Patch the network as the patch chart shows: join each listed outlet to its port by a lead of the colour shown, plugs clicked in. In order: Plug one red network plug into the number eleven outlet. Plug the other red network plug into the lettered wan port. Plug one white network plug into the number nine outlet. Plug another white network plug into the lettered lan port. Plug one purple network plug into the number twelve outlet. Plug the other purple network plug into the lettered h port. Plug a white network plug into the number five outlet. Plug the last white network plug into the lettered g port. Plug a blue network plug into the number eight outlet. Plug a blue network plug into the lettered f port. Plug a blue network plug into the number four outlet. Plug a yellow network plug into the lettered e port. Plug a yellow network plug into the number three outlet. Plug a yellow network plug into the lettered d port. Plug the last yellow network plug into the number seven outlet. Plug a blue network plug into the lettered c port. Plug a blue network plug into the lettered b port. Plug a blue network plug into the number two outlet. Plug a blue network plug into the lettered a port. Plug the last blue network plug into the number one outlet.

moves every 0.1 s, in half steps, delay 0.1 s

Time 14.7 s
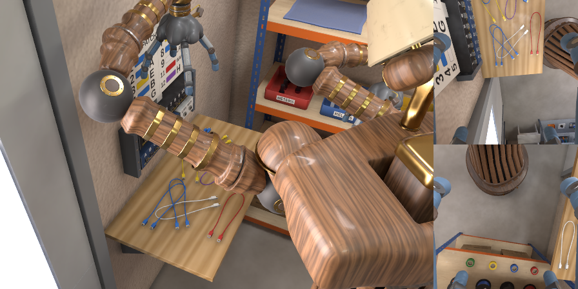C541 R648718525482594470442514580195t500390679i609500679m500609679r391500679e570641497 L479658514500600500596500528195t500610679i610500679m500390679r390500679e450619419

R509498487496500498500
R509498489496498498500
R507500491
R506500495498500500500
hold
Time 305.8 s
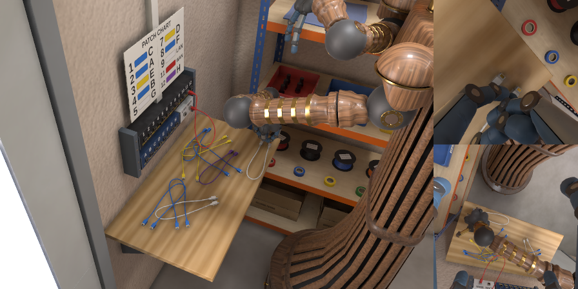C541 R595664586513597479429495430195t500390679i609500679m500609679r391500679e594620500 L573802607509598519535479591000t500479647i505500676m500524605r489500680e529690507

L522500494
L514498497
Lt500495495
hold
Lt500495496
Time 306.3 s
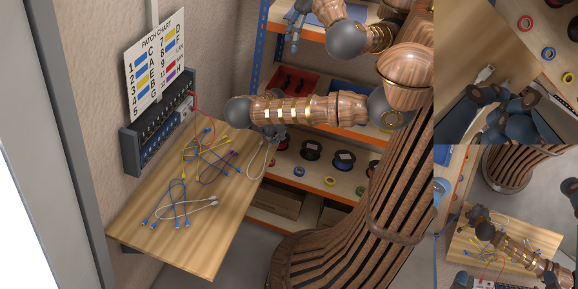C541 R595664586513597479429495430195t500390679i609500679m500609679r391500679e594620500 L578802606509598519535479591000t500479647i504500675m500525604r488500680e529691508

Li508500502r492500501
Li508500501
Lt500495492r492500501
Li509500503r495500500
Lt500495492i509500503r499500499
Lr500500498
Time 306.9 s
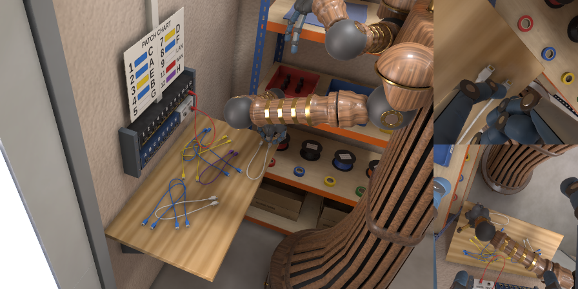C541 R595664586513597479429495430195t500390679i609500679m500609679r391500679e594620500 L578802606509598519535479591000t500479646i513500677m500524605r480500681e529691508

Lt500495494
hold
Lt500495495
Lt500495495
Lt500495496
Lt500495495
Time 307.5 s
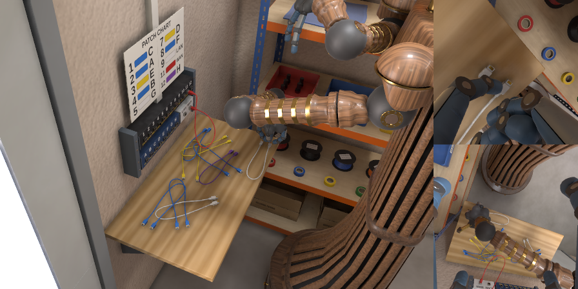C541 R595664586513597479429495430195t500390679i609500679m500609679r391500679e594620500 L578802606509598519535479591000t500479648i520500679m500524605r480500679e529691508

Lt500495492
L500500500t500495492
L496498504498500502500t500495492
L491494509494500503500
L483492514492500503500
L474490518490500503500t500495494
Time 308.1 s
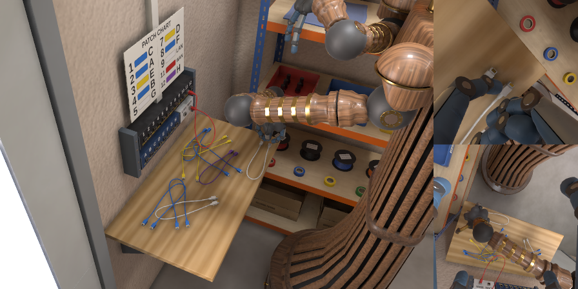C541 R595664586513597479429495430195t500390679i609500679m500609679r391500679e594620500 L576801607508598516535482592000t500479646i520500679m500524605r480500679e529690510

L466488525486502505500t500495495
L462488527484502505500t500495495
L466488525486500505500t500495496
L472488523488500505500t500495495
L479490516492500505500t500495492
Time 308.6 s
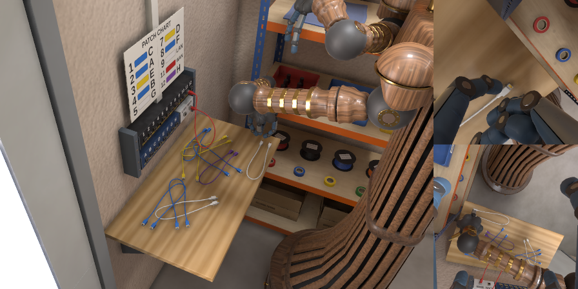C541 R595665586513597479429495430195t500390679i609500679m500609679r391500679e594620499 L566799613504600504536495593000t500479648i520500679m500524605r480500679e533685520

L487494509494500503500t500495492
Lt500495492
L500498500500500502500
Lt500495494
hold
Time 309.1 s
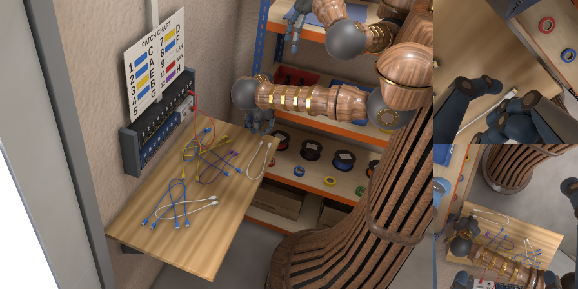C541 R595664586513597479429495430195t500390679i609500679m500609679r391500679e594620500 L563798615502600500536499593000t500479646i520500679m500524605r480500679e535684524

Lt500495495
L505504493t500495495
L511510487t500495496
L514516481t500495495
L518522478502500502500t500495492
L518526478t500495492
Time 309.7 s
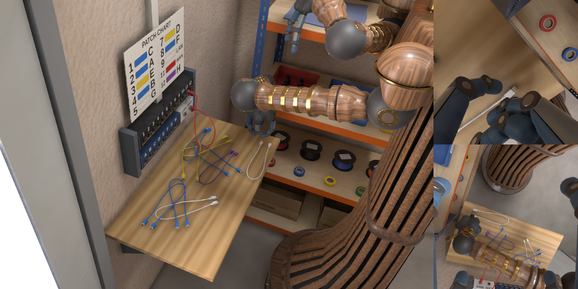C541 R595665586513597479429495430195t500390679i609500679m500609679r391500679e594620500 L564800613502600500536499593000t500479648i520500679m500524605r480500679e535685523

L516526480500498502500t500495492
L511520489
L506514495
Lt500495494
L502502500t500495495
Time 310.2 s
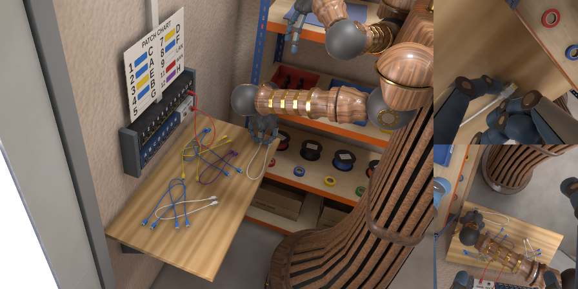C541 R595664586513597479429495430195t500390679i609500679m500609679r391500679e594620500 L568806609501600501535499594000t500479646i520500679m500524605r480500679e535688522

Lt500495495
Lt500495496
Lt500495495
Lt500495492
L504500500t500495492
L504502500500500498500t500495492
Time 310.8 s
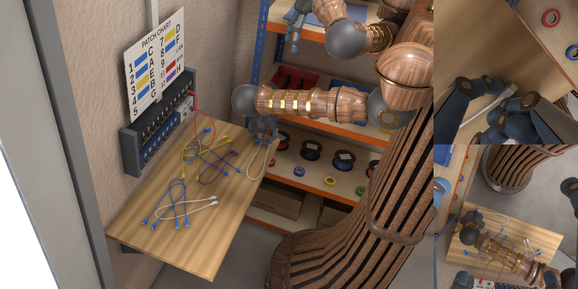C541 R595664586513597479429495430195t500390679i609500679m500609679r391500679e594620500 L568807609501600501535499594000t500479648i520500679m500524605r480500679e535688522

hold
L502500500500502498500t500495494
L502500500
L502500500t500495495
L502500500t500495495
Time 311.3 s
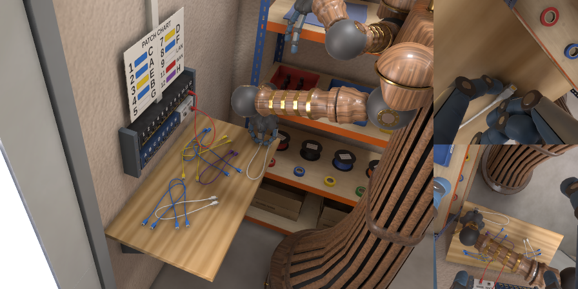C541 R595664586513597479429495430195t500390679i609500679m500609679r391500679e594620500 L568807609502600501536498593000t500479647i520500679m500524604r480500679e535689522

Lt500495496
Lt500495495
Lt500495492i492500499r508500499
Lt500495492
Lt500495492i492500499r508500499
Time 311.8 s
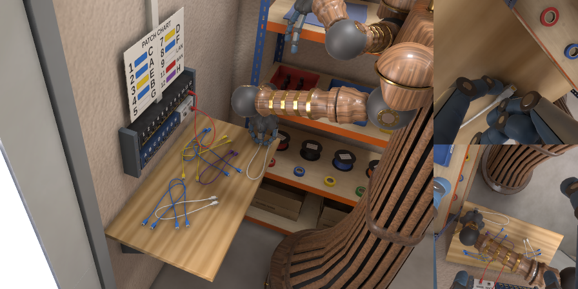C541 R595664586513597479429495430195t500390679i609500679m500609679r391500679e594620500 L568808609502600501536498593000t500479647i517500679m500524605r483500679e535689522

Li492500499r508500499
Li492501499
Lt500495495
Li491501497r508501498
Lt500495496i487501494r509501498
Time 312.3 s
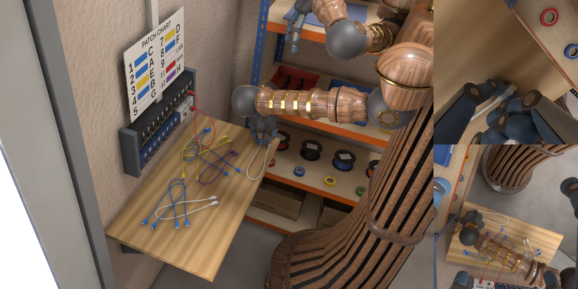C541 R595664586513597479429495430195t500390679i609500679m500609679r391500679e594620500 L568807609502600501536498593000t500479647i514500682m500524604r485500681e535689522

Li484501492r511501496
hold
hold
L504500500
L504494500
L502486500
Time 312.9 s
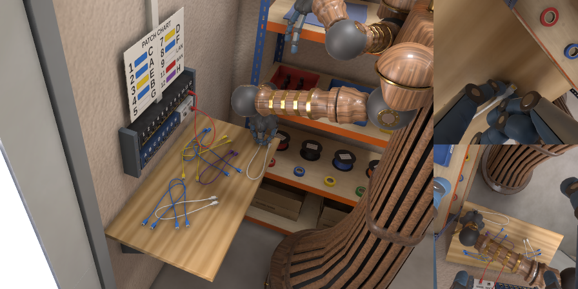C541 R595665586513597479429495430195t500390679i609500679m500609679r391500679e594620500 L568807609502600501536498593000t500479648i513500682m500524605r485500683e535689522

L502480500
L506478497
L510482497
L520488494
L527496492
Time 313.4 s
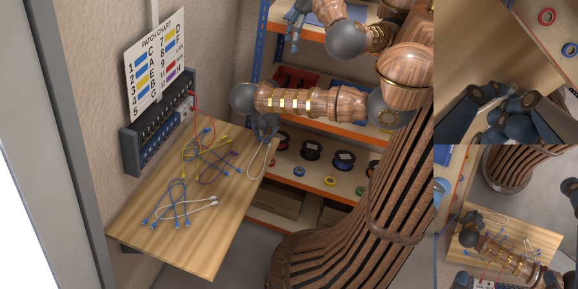C541 R595664586513597479429495430195t500390679i609500679m500609679r391500679e594620500 L569802609502600501536498593000t500479649i510501681m500524605r483501683e534686521

L531498491
L533498489
L527500492t500495492i505499501
L520500494
hold
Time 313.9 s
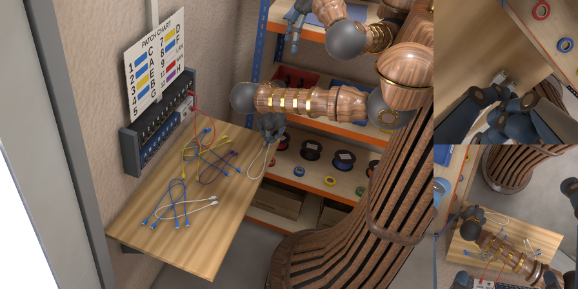C541 R595664586513597479429495430195t500390679i609500679m500609679r391500679e594620500 L577802606502600501536498593000t500479648i505501678m500524605r490501681e534686522

L504500498
hold
Lt500495495
L502498500i508500501r492499502
Lt500495496
Lt500495495i508500501
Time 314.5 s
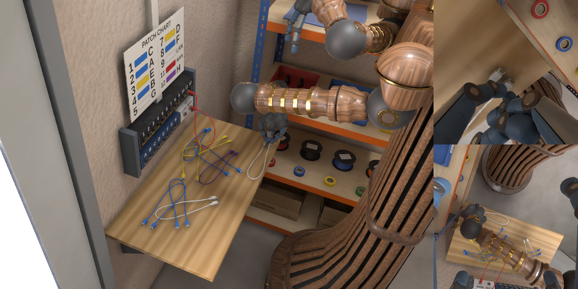C541 R595664586513597479429495430195t500390679i609500679m500609679r391500679e594620500 L578802606502600501536498593000t500479648i512500679m500525605r493501679e534686522

Lt500495492i505500500r492500501
Lt500495492i502500499r492500501
Lt500495492r492500501
Lr496500499
Lr500500498
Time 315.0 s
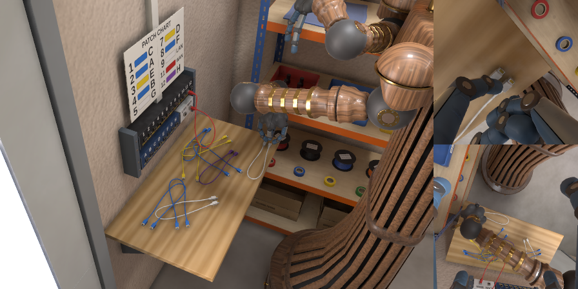C541 R595664586513597479429495430195t500390679i609500679m500609679r391500679e594620500 L578802606502600501536498593000t500479646i519500679m500524605r482500681e534686522

Lt500495494
Lt500495495
hold
Lt500495496
Lt500495495
L500500502t500495492
L497502512t500495492
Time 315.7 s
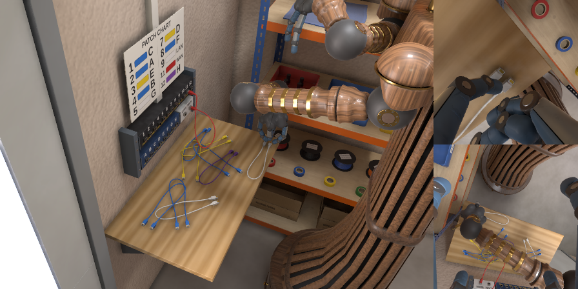C541 R595664586513597479429495430195t500390679i609500679m500609679r391500679e594620500 L578802606502600501536498593000t500479648i520500679m500524605r481500679e534686522

L494504525498498500500t500495492
L491510537
L488514541t500495494
L492518525
L494518503t500495495
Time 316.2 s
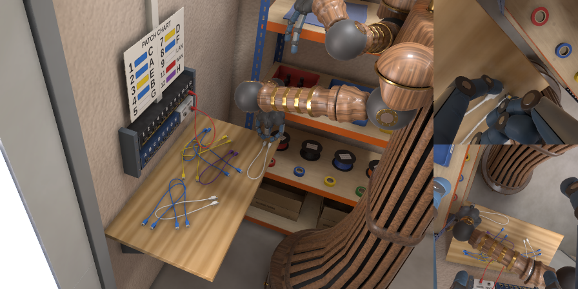C541 R595664586513597479429495430195t500390679i609500679m500609679r391500679e594620499 L575804614503600500535499594000t500479646i520500679m500524605r481500679e539688527

L494512482t500495495
L489504471t500495496
L489502467t500495495
L489500467t500495492r499499500
L489498469t500495492
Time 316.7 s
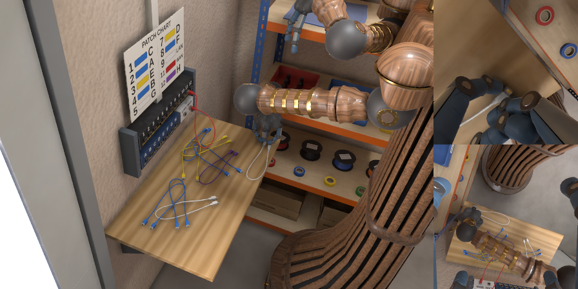C541 R595664586513597479429495430195t500390679i609500679m500609679r391500679e594620500 L572808610502600500535499594000t500479648i520500679m500524605r481501679e537689524

L492498475t500495492
L499498486
L500498498
Lt500495494
Lt500495495
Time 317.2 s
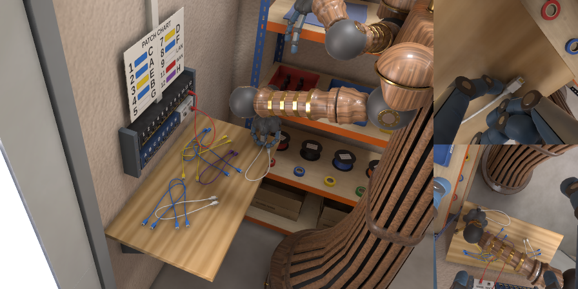C541 R595664586513597479429495430195t500390679i609500679m500609679r391500679e594620500 L571807604502600500535499594000t500479646i520500679m500524605r480500679e534688519

L502498500
Lt500495496
L502498500t500495495
L504494504t500495492
L505492508t500495492
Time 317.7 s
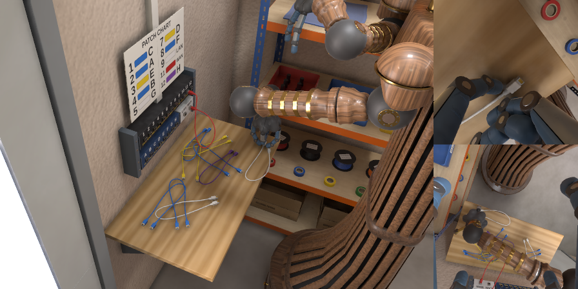C541 R595664586513597479429495430195t500390679i609500679m500609679r391500679e594620500 L571807605502600500535499594000t500479648i520500679m500524605r480500679e534688520

L505492510500502500500t500495492
L505496510
L505498508t500495494
L505502508502502500500
L504504504t500495495
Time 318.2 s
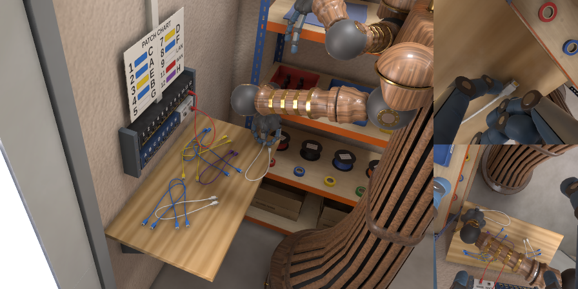C541 R595664586513597479429495430195t500390679i609500679m500609679r391500679e594620500 L571806607503600500536499593000t500479646i520500679m500524605r480500679e535688522

L504506500t500495495
Lt500495496
Lt500495496
Lt500495495
Lt500495492
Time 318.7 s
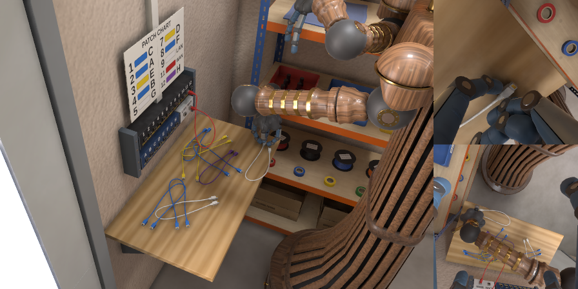C541 R595664586513597479429495430195t500390679i609500679m500609679r391500679e594620500 L572807608503600501537498593000t500479649i520500679m500524605r480500679e535689522

hold
L500500500t500495492
L500502500t500495493
L502504500
L502504498500498502500t500495494
L502502498t500495495
L502502498t500495495
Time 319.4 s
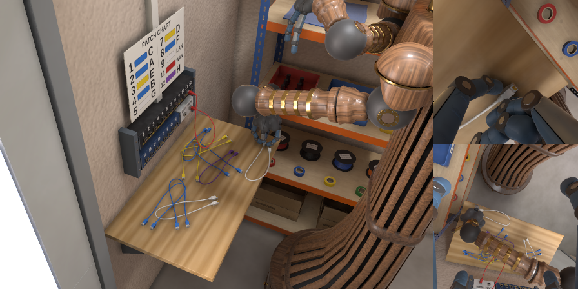C541 R595664586513597479429495430195t500390679i609500679m500609679r391500679e594620500 L571808608503600501537498593000t500479647i519500679m500524604r480500679e536689522

Lt500495496i502499501
Lt500495494
L502502500t500495492i503498502r500501500
hold
Lt500495492i504498502
L502502498i505498502
Lt500495494i506499502
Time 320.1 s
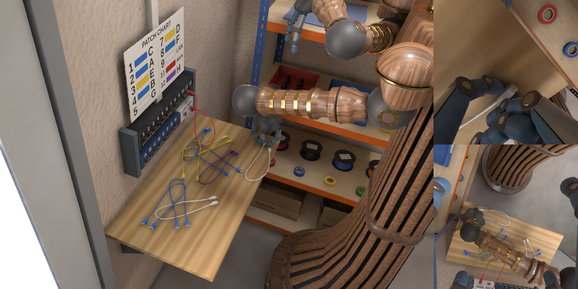C541 R595664586513597479429495430195t500390679i609500679m500609679r391500679e594620500 L572808608502600501536498593000t500479646i519500679m500524605r480500679e536689522

hold
Lt500495495i506499503
Lt500495495i506500503
Lt500495496i505500504
hold
Lt500495492i504500503
Lt500495492i503500502r508500500
Lt500495492i492500499r508500499
Lt500495493
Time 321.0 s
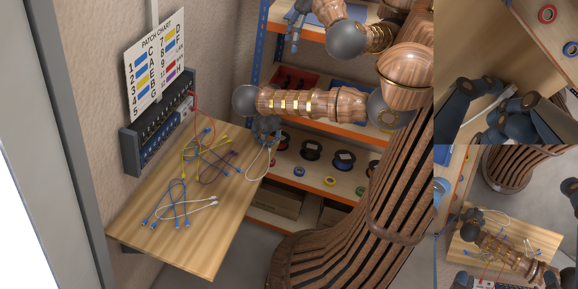C541 R595664586513597479429495430195t500390679i609500679m500609679r391500679e594620500 L572808608502600501536498593000t500479646i519500679m500524605r481500679e536689522

Lt500495494r506500500
Lr508499499
Lt500495495r508499499
Lt500495495r508499498
Lt500495496r511498496
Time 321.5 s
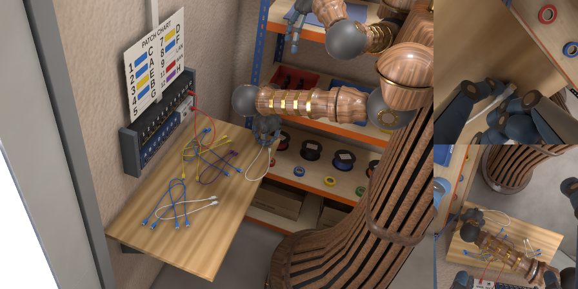C541 R595664586513597479429495430195t500390679i609500679m500609679r391500679e594620500 L571807608502600501536498593000t500479647i516500680m500525604r487500681e536689522

Lt500495495r513498494
Lt500495492r512498493
L500506498r509499495
Lt500495492r506499496
Lr505500496
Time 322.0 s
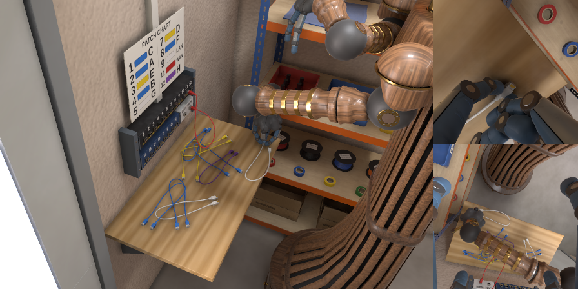C541 R595664586513597479429495430195t500390679i609500679m500609679r391500679e594620500 L572807608502600501536498593000t500479647i517499681m500524605r489499681e536689522

hold
L502502498
L502500498t500495495r504500498
L502494498r507500497
L502488500t500495496r511501495
L502482500i494500498r514501493
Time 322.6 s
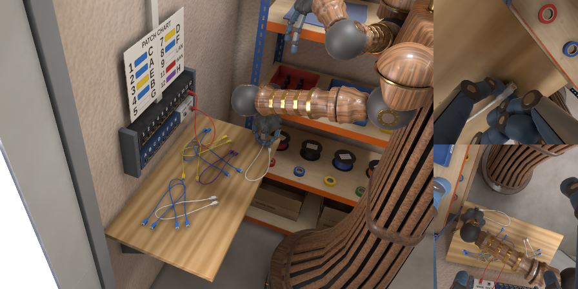C541 R595664586513597479429495430195t500390679i609500679m500609679r391500679e594620500 L571807608502600501536499593000t500479648i516500681m500524605r487500680e535688522

L502482500t500495492r515501491
L502486500i492500498r515500491
L502490500
L500494500
hold
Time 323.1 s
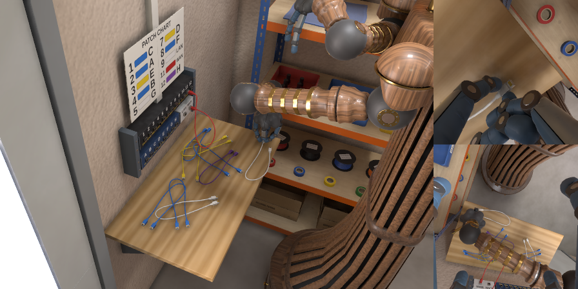C541 R595664586513597479429495430195t500390679i609500679m500609679r391500679e594620500 L572803608502600501536498593000t500479646i522500685m500524605r495501676e534686522

Lr491499504
Lt500495495i491500497r485499507
Lt500495496i493500498r483498508
Lt500495496i497500500
Li499500500r502500500
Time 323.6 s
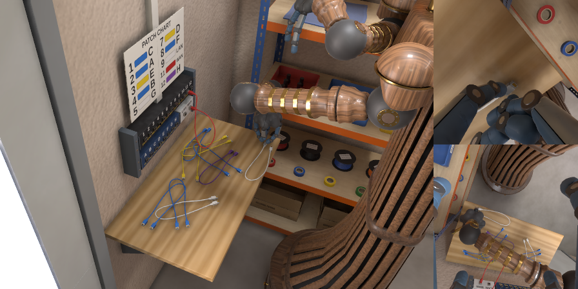C541 R595664586513597479429495430195t500390679i609500679m500609679r391500679e594620500 L571803608502600501536499593000t500479648i511500681m500524605r482499682e534686522

Lt500495491i508500501r492501500
Lt500495492r492501501
Lt500495492r492501501
Li508500501r501500498
Lt500495494i507500500
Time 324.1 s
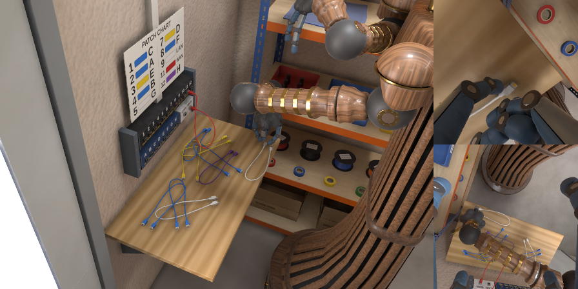C541 R595664586513597479429495430195t500390679i609500679m500609679r391500679e594620500 L571803608502600501536499593000t500479646i518500682m500524605r474500684e534686522

Li504500500r504500497
Lt500495495i500500498r503500497
Lt500495495i497500497r502500498
Lt500495496
Lt500495496
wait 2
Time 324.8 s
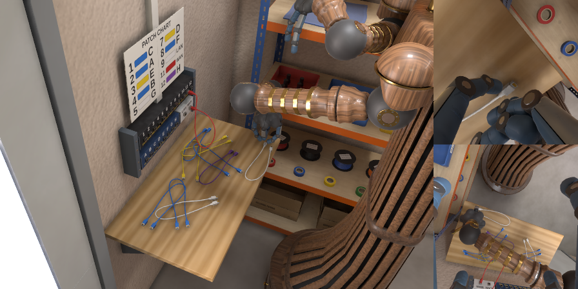C541 R595664586513597479429495430195t500390679i609500679m500609679r391500679e594620500 L571803608502600501536499593000t500479649i520500679m500525604r480500679e534686522

Lt500495492
hold
L504502498500502500500t500495492
L506506495500504502500t500495493
L508510495500504502500
L506512497500504502500t500495494
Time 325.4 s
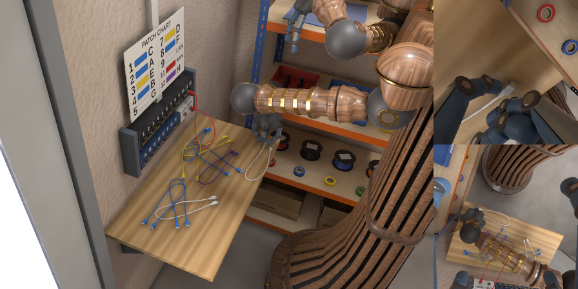C541 R595664586513597479429495430195t500390679i609500679m500609679r391500679e594620500 L572804607501600501538499593000t500479647i520500679m500524605r480500679e534686522

L504512498t500495495
L504508498t500495495
Lt500495496
Lt500495495
Lt500495492
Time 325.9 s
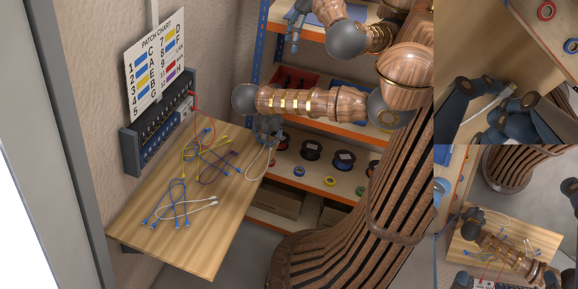C541 R595664586513597479429495430195t500390679i609500679m500609679r391500679e594620500 L573807607501600501539499592000t500479648i520500679m500524605r480500679e535688522

Lt500495492
Lt500495492
L502500500t500495493
L500502500
L500504500t500495494
L502504500502502500500t500495495
Lt500495495
L502500498t500495496
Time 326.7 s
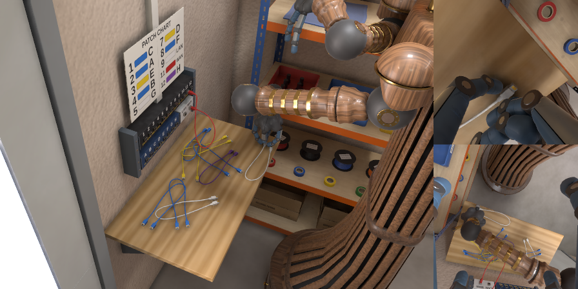C541 R595664586513597479429495430195t500390679i609500679m500609679r391500679e594620500 L572808607501600501539499592000t500479647i520500679m500524604r481500679e535688522

Lt500495495r499501501
Lt500495492
Lt500495492r498500501
Lt500495492
Lr498499500
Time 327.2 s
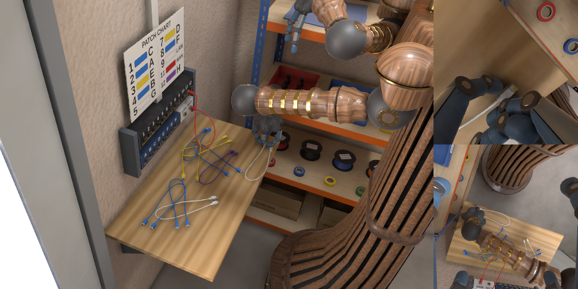C541 R595664586513597479429495430195t500390679i609500679m500609679r391500679e594620500 L572808607501600502540498592000t500479646i520500679m500524605r480501679e535688522

Lr499498500
Lt500495494r500498499
Lt500495495i492500499r508499499
Lt500495495r508501499
Lt500495495i492500499r508501499
Lt500495496i492500499r508501499
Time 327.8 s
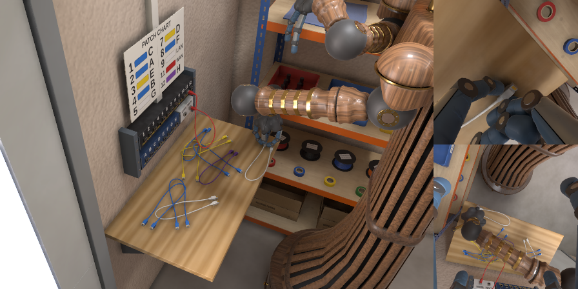C541 R595664586513597479429495430195t500390679i609500679m500609679r391500679e594620500 L572808607501600502540498592000t500479648i515500679m500525604r484499679e535688522

Lt500495495r508501499
Lt500495492i492500499r508502499
Lt500495492i492500498
Lt500495492i489500496r510503497
Lt500495493i486500493r513503494
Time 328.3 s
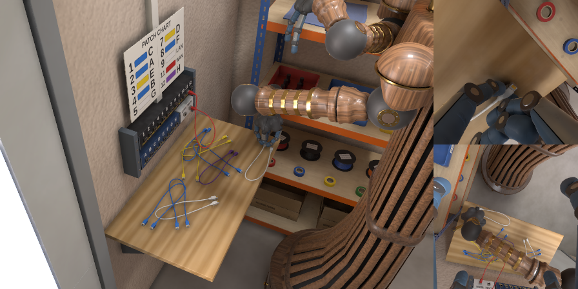C541 R595664586513597479429495430195t500390679i609500679m500609679r391500679e594620500 L572807607501600502540498592000t500479647i514500682m500524605r485500682e535688522

Li486500492r517503491
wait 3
L500500500
L500494500
L502488500
L502484500
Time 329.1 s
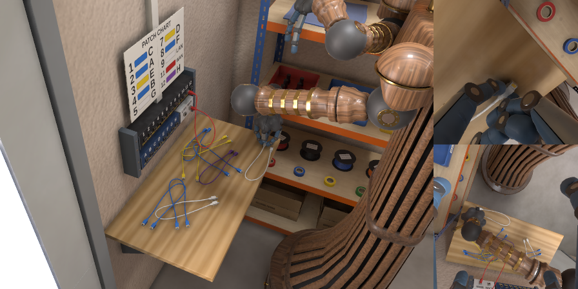C541 R595665586513597479429495430195t500390679i609500679m500609679r391500679e594620500 L572806607501600502540498592000t500479646i514501682m500524605r486502682e535688522

L502482500
L502484500
L502488500
hold
hold
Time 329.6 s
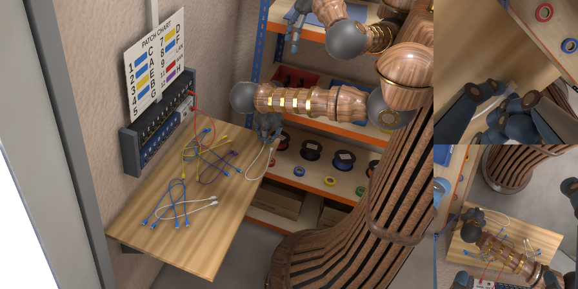C541 R595664586513597479429495430195t500390679i609500679m500609679r391500679e594620500 L572803607501600502540498592000t500479646i514501682m500524604r486502682e534685521

hold
L502494500
L502488498
L500482498
L498476496
L489474493500502500500e489492485
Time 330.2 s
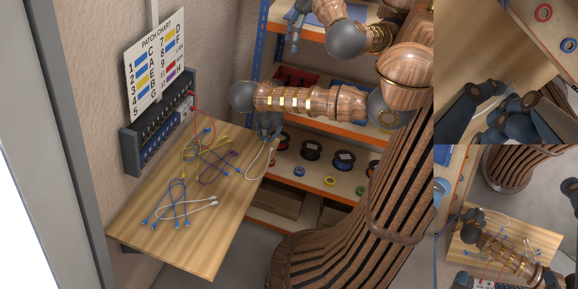C541 R595664586513597479429495430195t500390679i609500679m500609679r391500679e594620500 L572800607501600502540498592000t500479646i514501682m500524605r486502682e533684521

L479478488500506500500
L466486479498508500500
L454492474498510500500
L445496469500514500500
L439500465500516500500
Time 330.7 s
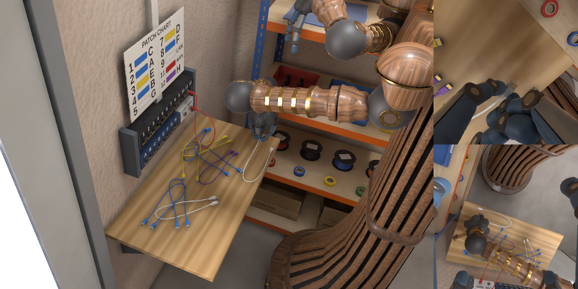C541 R595665586513597479429495430195t500390679i609500679m500609679r391500679e594620500 L563796602501600501547498588000t500479646i514501682m500525604r486502682e529681515

L439502463500514500500
L441502465500514500500
L441500467500514500500
L443502469500514500500
L451506472500512502500
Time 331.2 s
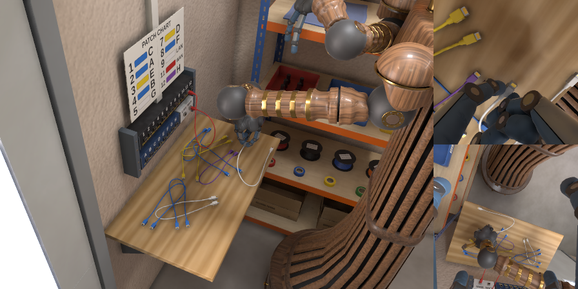C541 R595664586513597479429495430195t500390679i609500679m500609679r391500679e594620500 L547796593501600502558498582000t500479646i514501682m500524605r486502682e523677503

L464508479498508502500
L477512486498506500500
L487516493
L496516498
L502512500500500502500
